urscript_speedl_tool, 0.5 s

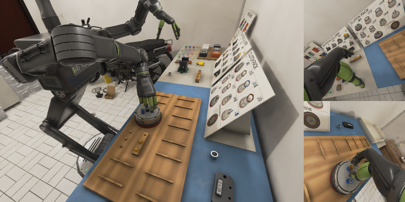R -29 399 497, 1 100 0, 24 0 -97, 23, tips 15 28 125, 24 65 125, 7 66 126, -10 40 66, -22 39 59. L 79 188 864, 0 100 0, -97 0 24, 96, tips 15 12 123, 21 -106 124, 4 -106 125, -13 -107 122, -28 -104 102. Base. Camera 505, -4 60 80, 100 7 0

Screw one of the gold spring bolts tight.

speedl(in_tool([-0.003, 0.002, 0.001, -0.01, 0.00, -2.17]), a=5) # right
rq_move(194) # right
set_thumb([0.000, 0.000, 0.000]) # right
set_index([0.000, 0.000, 0.000]) # right
set_middle([0.000, 0.000, 0.000]) # right
set_ring([0.000, 0.000, 0.000]) # right
set_little([0.000, 0.000, 0.000]) # right
speedl(in_tool([0.001, 0.000, 0.000, 0.00, 0.00, 0.00]), a=5) # left
rq_move(0) # left
set_thumb([0.000, 0.000, 0.000]) # left
set_index([0.000, 0.000, 0.000]) # left
set_middle([0.000, 0.000, 0.000]) # left
set_ring([0.000, 0.000, 0.000]) # left
set_little([0.000, 0.000, 0.000]) # left
set_base([0.000, 0.000, 0.000])
